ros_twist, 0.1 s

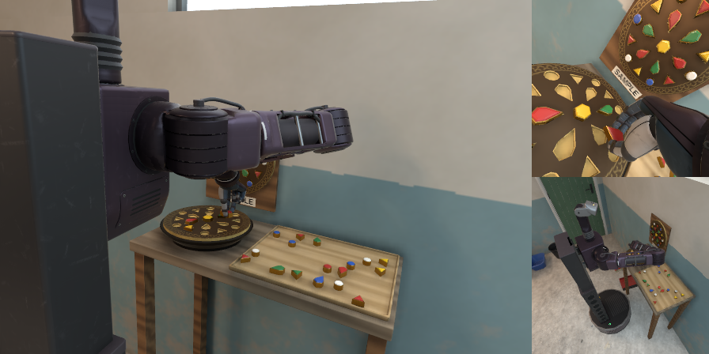R 440 -41 89, 0 0 -100, 100 10 0, 16, tips 12 24 104, 20 52 105, 5 54 105, -8 36 47, -18 35 43. Base. Camera -351 -411 422, 92 31 -25, 33 -94 7

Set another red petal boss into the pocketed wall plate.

twist: {linear: {x: 0.004, y: 0.023, z: -0.035}, angular: {x: -0.01, y: 0.03, z: -0.48}}
gripper: {position: 0.001}
thumb: {thumb_x: 0.000, thumb_y: 0.000, thumb_z: 0.000}
index: {index_x: 0.000, index_y: 0.000, index_z: 0.000}
middle: {middle_x: 0.000, middle_y: 0.000, middle_z: 0.000}
ring: {ring_x: 0.000, ring_y: 0.000, ring_z: 0.000}
little: {little_x: 0.000, little_y: 0.000, little_z: 0.000}
cmd_vel: {linear: {x: 0.000, y: 0.000}, angular: {z: 0.00}}
